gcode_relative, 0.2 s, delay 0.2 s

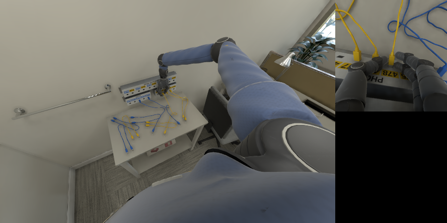R 915 -390 137, 8 1 -100, -14 99 -1, 16, tips 0 -20 176, 15 19 178, -15 19 177. Base. Head -27 51. Camera 126 -42 910, 56 -28 -78, -45 -89 0

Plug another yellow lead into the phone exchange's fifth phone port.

G91 G1 X-8.1 Y-1.9 Z-1.0 A-1.1 B-2.0 C6.1 S17.2
M100 (index) 0.0 1.0 1.1
M100 (middle) 0.0 -1.8 -0.4
